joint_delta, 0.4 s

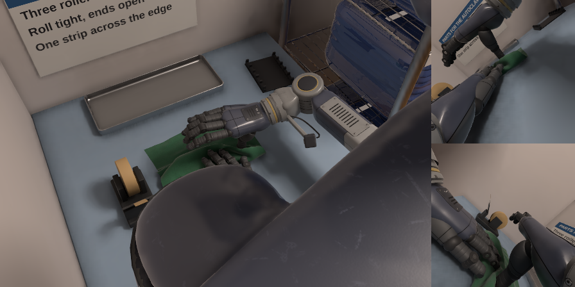R joints -2 17 -4 69 78 -77 -99, 471 35 900, 18 62 -77, -3 78 62, 96, tips 15 -37 105, 21 130 107, 4 131 108, -13 130 104, -31 124 84. L joints -26 -10 -25 87 -70 -56 87, 402 18 810, 44 5 -90, -89 -9 -45, 29, tips 55 -104 74, 27 -143 97, 4 -154 101, -18 -145 97, -40 -123 85. Torso joints 660. Base. Camera -54 265 1643, 57 -25 -78, -44 -90 -3

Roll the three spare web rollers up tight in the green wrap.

R504510501519493492533500t500499499i500500500m500500500r500500500l500501500 L501501501500505501496499t500500500i500500500m500502503r500502503l500501501 B500500500
